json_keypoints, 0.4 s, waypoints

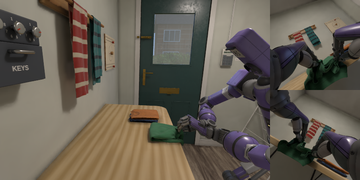R 511 -71 29, 89 21 -41, 40 7 91, 0, tips 13 41 124, 22 49 125, 4 52 127, -12 47 122. L 534 5 53, 79 -31 -52, -50 16 -85, 0, tips 12 -41 125, 21 -52 126, 4 -50 125, -13 -47 121. Base. Camera 760 788 449, 5 -98 -21, -100 -6 2
{"right": {"points": [404.5, -96.4, 77.6, 507.3, -72.2, 19.8, 515.3, -70.7, 38.1], "thumb": [13.5, 41.2, 124.3], "index": [21.6, 49.4, 125.4], "middle": [4.1, 51.9, 127.2], "ring": [-12.3, 46.8, 121.8]}, "left": {"points": [439.3, 42.9, 116.0, 529.3, 6.8, 44.7, 539.3, 3.5, 61.7], "thumb": [12.4, -40.8, 124.6], "index": [21.1, -51.8, 126.1], "middle": [4.3, -50.0, 125.3], "ring": [-12.7, -47.1, 121.1]}, "base": [0.0, 0.0, 0.000]}

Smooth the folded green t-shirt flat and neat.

{"right": {"points": [404.7, -96.4, 77.9, 507.5, -72.2, 19.9, 515.6, -70.7, 38.6], "thumb": [18.7, 70.6, 109.4], "index": [18.8, 30.8, 116.7], "middle": [4.9, 39.7, 120.1], "ring": [-12.5, 47.5, 121.7]}, "left": {"points": [424.8, 62.5, 99.0, 522.7, 33.8, 35.0, 531.6, 31.7, 52.8], "thumb": [18.6, -72.5, 108.9], "index": [19.1, -30.3, 115.9], "middle": [4.7, -42.3, 121.1]}, "base": [-0.1, 0.0, 0.000]}
